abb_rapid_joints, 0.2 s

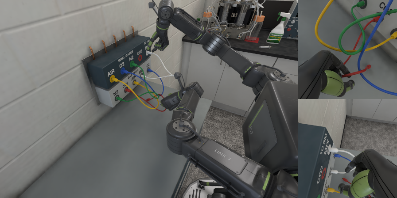R joints 102 45 -65 71 64 -116 141, 585 -384 344, 56 27 -78, -32 -80 -51, 17, tips 15 25 124, 15 69 125, 6 44 74, -10 40 66, -22 39 60. L joints 82 -23 -97 72 -142 84 -5, 473 -273 101, 42 -66 -62, -61 -72 34, 0, tips 15 -36 124, 16 -58 125, 7 -43 74, -10 -40 66, -21 -39 59. Torso joints 418. Base. Camera 306 371 694, 28 -69 -66, -94 -35 -4
T_ROB_R: MoveAbsJ [101.8,45.3,-65.1,70.8,64.1,-115.7,140.6], vmax, fine, tool0;
T_ROB_R: g_MoveTo 16.6;
T_ROB_R: Set_thumb [15.0,24.8,124.5];
T_ROB_R: Set_index [15.5,68.8,125.0];
T_ROB_R: Set_middle [6.3,43.9,74.1];
T_ROB_R: Set_ring [-10.1,40.4,65.8];
T_ROB_R: Set_little [-21.6,38.6,59.6];
T_ROB_L: MoveAbsJ [81.7,-22.8,-97.2,71.7,-141.6,83.9,-5.3], vmax, fine, tool0;
T_ROB_L: g_MoveTo 0.0;
T_ROB_L: Set_thumb [15.0,-35.6,124.3];
T_ROB_L: Set_index [15.8,-57.5,125.5];
T_ROB_L: Set_middle [6.6,-43.1,73.9];
T_ROB_L: Set_ring [-10.2,-40.3,65.8];
T_ROB_L: Set_little [-21.5,-38.8,59.3];
Set_torso [418.3];
Set_base [0.0,0.0,0.0];

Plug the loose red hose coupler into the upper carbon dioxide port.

T_ROB_R: MoveAbsJ [101.8,45.3,-65.1,70.8,64.1,-115.7,140.7], vmax, fine, tool0;
T_ROB_R: g_MoveTo 17.2;
T_ROB_R: Set_thumb [15.0,24.6,124.7];
T_ROB_R: Set_index [15.3,69.0,125.0];
T_ROB_R: Set_middle [6.5,44.0,73.7];
T_ROB_R: Set_ring [-10.2,40.4,65.5];
T_ROB_R: Set_little [-21.1,38.7,59.0];
T_ROB_L: MoveAbsJ [81.5,-20.9,-94.3,74.9,-142.8,84.8,-5.6], vmax, fine, tool0;
T_ROB_L: Set_thumb [15.0,-39.6,124.3];
T_ROB_L: Set_index [16.4,-52.6,125.5];
T_ROB_L: Set_middle [6.6,-43.2,73.7];
T_ROB_L: Set_ring [-10.3,-40.6,65.3];
T_ROB_L: Set_little [-21.2,-38.8,59.3];
